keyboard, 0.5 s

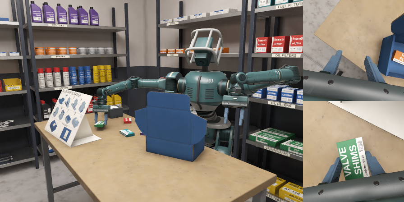R -346 463 1550, -5 95 -29, -99 0 16, 55. L 369 322 1061, -20 91 -37, -86 2 50, 55. Base. Camera 1303, 0 20 98, 100 1 0

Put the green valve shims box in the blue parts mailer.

R> d90 r38 s76 e4 x5
